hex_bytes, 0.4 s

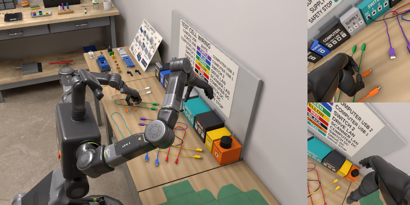R 202 808 1138, 0 100 0, 93 0 36, 96, tips 15 -12 123, 21 106 124, 4 106 125, -13 107 122, -28 104 102. L -130 1157 1539, 3 99 -10, -94 0 -33, 1, tips 18 -35 104, 19 -59 105, 7 -44 73, -10 -40 65, -21 -39 59. Base. Camera 1183, 0 59 81, 100 0 0

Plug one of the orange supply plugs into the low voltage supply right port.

8008008008008008000008008008008008008008008008008008008008008008008507FF92280C8057EDF087F882B8167F87DD81E800800800801801812800800800800800800
